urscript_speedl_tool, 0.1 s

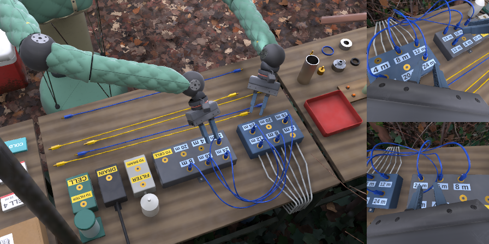R 127 1186 673, 36 69 -63, -83 -6 -55, 27. L 299 1186 792, -22 69 -69, -94 3 34, 27. Camera 1305, 2 85 53, 100 -2 0

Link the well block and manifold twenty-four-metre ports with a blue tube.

speedl(in_tool([-0.141, 0.173, -0.178, -0.02, -0.50, -0.61]), a=5) # right
rq_move(200) # right
speedl(in_tool([-0.053, 0.062, -0.116, -0.02, -0.59, 0.35]), a=5) # left
rq_move(200) # left
